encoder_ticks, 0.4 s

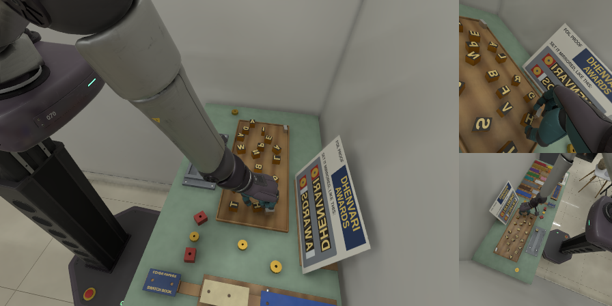R joints 19 74 21 99 -12 -21 -30, 553 60 48, 0 0 -100, 91 42 1, 21, tips 15 22 124, 15 73 125, 7 43 74, -10 40 66, -21 39 60. Torso joints 868. Base. Camera 546 -294 610, -14 67 -73, 98 22 1
2261,2888,2286,3174,1908,1809,1706,21,15,22,124,15,73,125,7,43,74,-10,40,66,-21,39,60,868,0,0,2048

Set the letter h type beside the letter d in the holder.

2258,2923,2283,3146,1899,1804,1704,15,14,26,124,15,69,125,7,44,74,-10,40,66,-21,39,59,868,0,0,2048
